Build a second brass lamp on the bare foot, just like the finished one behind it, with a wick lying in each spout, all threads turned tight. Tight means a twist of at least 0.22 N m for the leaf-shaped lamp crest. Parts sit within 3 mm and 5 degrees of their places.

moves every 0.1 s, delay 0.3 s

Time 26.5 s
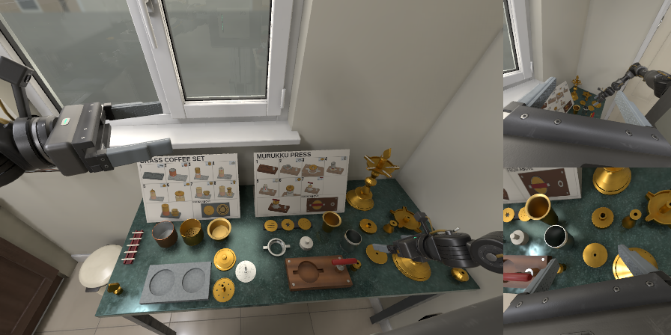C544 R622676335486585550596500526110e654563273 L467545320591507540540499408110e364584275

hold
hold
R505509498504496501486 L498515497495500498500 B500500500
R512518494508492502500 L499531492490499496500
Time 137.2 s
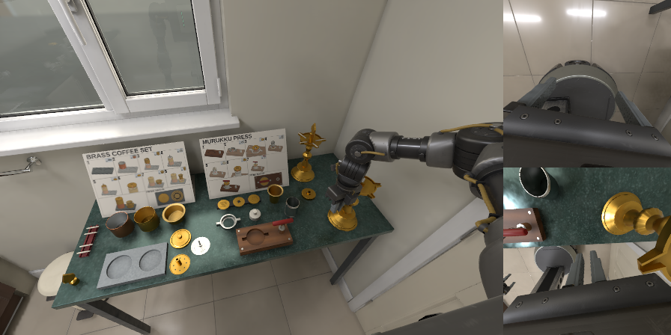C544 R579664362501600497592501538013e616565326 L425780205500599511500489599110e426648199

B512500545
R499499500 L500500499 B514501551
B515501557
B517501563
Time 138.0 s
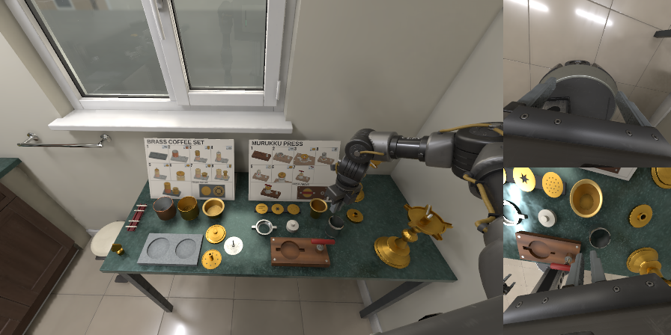C544 R579664362501600497592501538013e615565327 L425780205500599511500489599110e427647198

B523502583
B523502582
R499500500 B523502586
B523502587
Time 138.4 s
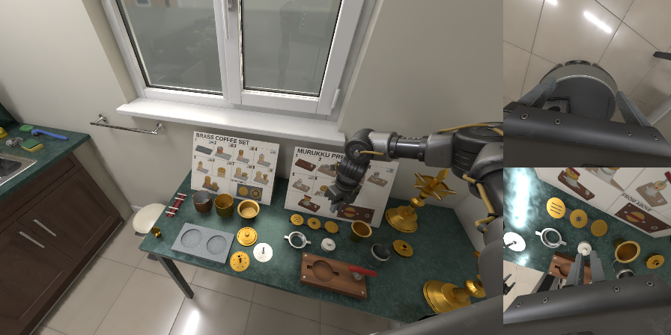C544 R578664362501600497592501538013e618565323 L425780205500599511500489599110e426647199

B523502586
B523502586
B522502584
B522502582
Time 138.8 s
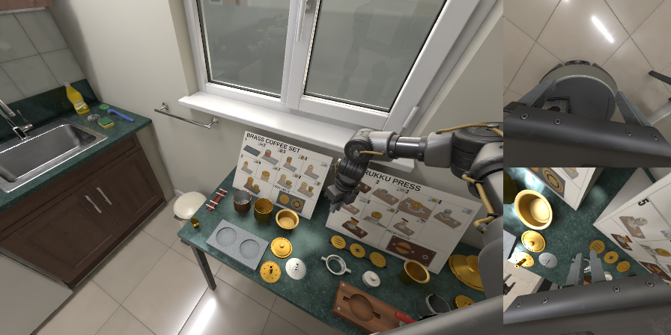C544 R578665362501600497592501538013e618565322 L425780205500599511500489599110e426647199

B521502578
B520502575
R500499499 B519502572
B518502566
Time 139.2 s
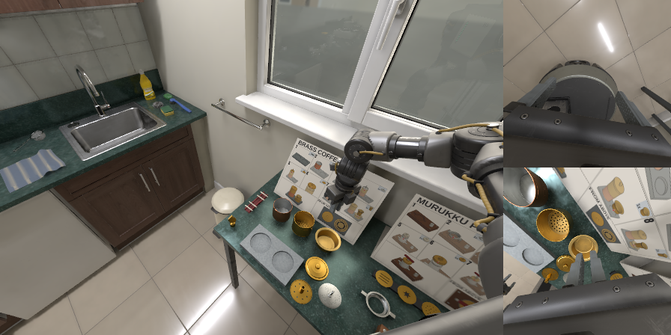C544 R578665362501600497592501538013e618565322 L425780204500599511500489599110e427647199

B516502561
B515501555
B513501549
R501500499 B511501542
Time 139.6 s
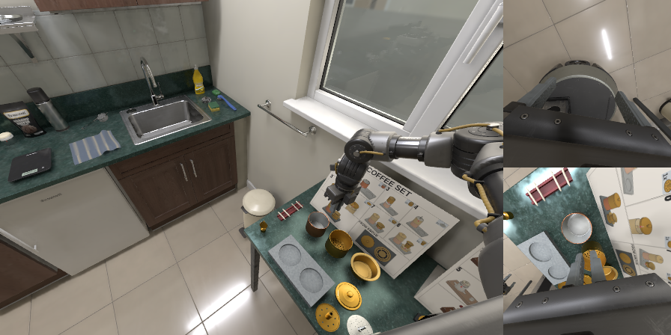C544 R579664362501600497592501538013e618565323 L426780204500599511500489599110e427647199

L500500500 B509501536
B508501529
R501499499 B505501520
B503501513
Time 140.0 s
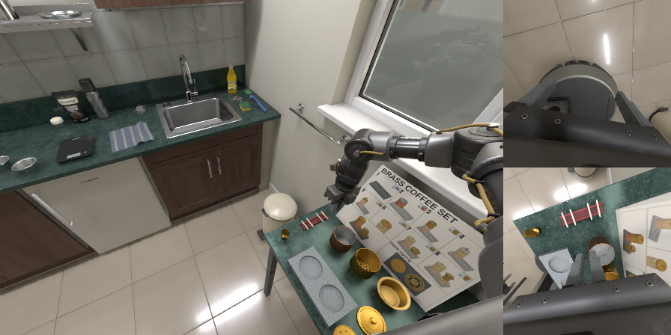C544 R579664362501600497592501538013e617565325 L426780204500599511500489599110e427647199

R502499499 L500500500
R501500499500500500500
R501500499
hold
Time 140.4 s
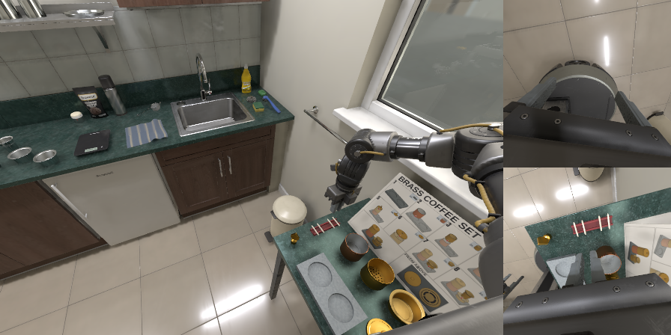C544 R579664362501600497592500538013e616565326 L426780204500599511500489599110e427647198

hold
R500502500501500500503 B500500500
R499515500504500502500
R499531499507500503500
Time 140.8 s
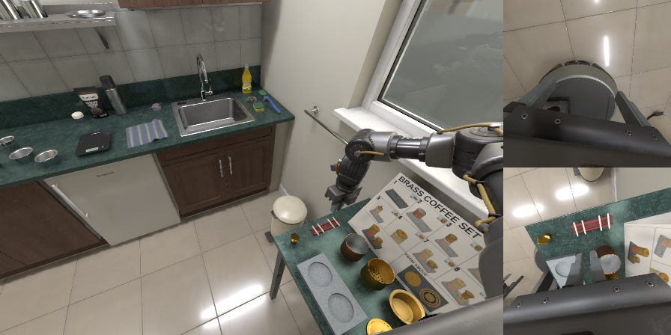C544 R579664362501600496592500538013e615565327 L425780205500599511500489599110e427648199

R499545498506500502500
R499551497
R499547496499499499500
R499538496496499498500
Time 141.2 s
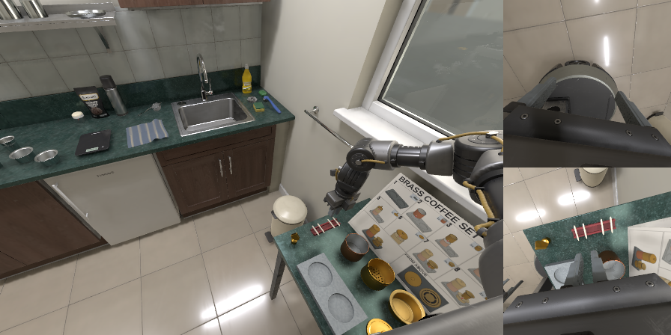C544 R579672362498600502592500538016e617569325 L425780205500599511500489599110e427648199

R499525497495500498500
R499516497496500498500
R500507498498500499500
hold
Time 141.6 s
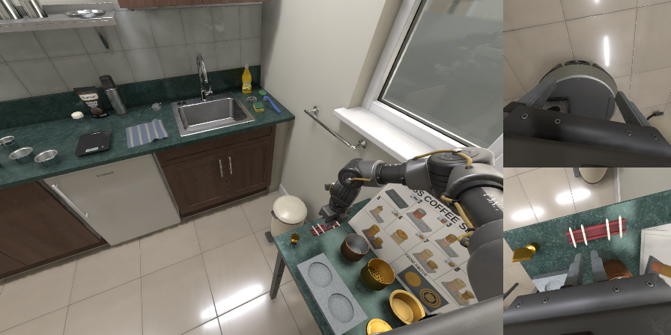C544 R578690360500600500592500539016e611580326 L425780205500599511500489599110e427647198

hold
R500500500
hold
hold
